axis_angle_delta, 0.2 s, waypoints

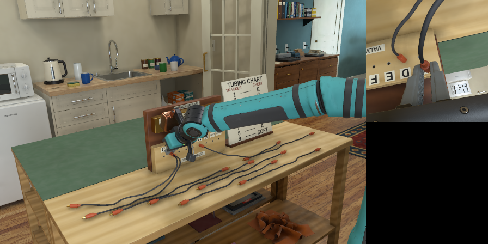R 519 -447 118, 35 -66 -67, 88 47 0, 11. Base. Camera 610 638 568, -13 -95 -30, -99 14 -4

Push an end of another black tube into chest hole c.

position: -0.2 -3.1 -3.9; rotation: 0.23 0.79 -0.57 0.2; gripper: 0.0
base: 0.0 0.0 0.0
